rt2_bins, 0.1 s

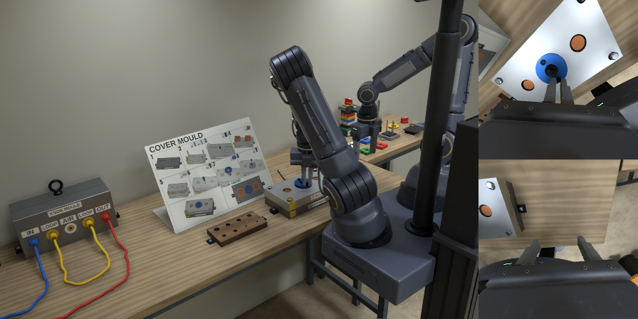R 319 -158 134, 0 0 -100, 1 -100 0, 77. L 352 88 86, 0 0 -100, -70 -71 -1, 8. Base. Camera -566 901 732, 78 -47 -41, -54 -84 -7

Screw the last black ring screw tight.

0 128 128 128 128 128 128 77 127 127 128 128 128 164 201 128 128 128
